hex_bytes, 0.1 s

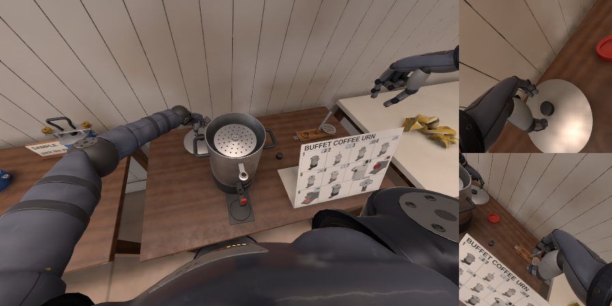R 434 272 374, 0 100 0, -37 0 93, 14, tips 15 27 124, 15 67 126, 7 43 74, -10 40 66, -22 39 60. L -158 603 552, 0 100 -1, -19 -1 -98, 60, tips 15 -9 125, 23 -84 126, 6 -84 126, -10 -40 66, -22 -39 60. Base. Camera 1429, 0 83 56, 100 0 0

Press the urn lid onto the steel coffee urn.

800800800800800800DBE8008008008008008008008008008008008008008008007FC8078178008008005FC800800800800800800800800800800800800800800800800800800
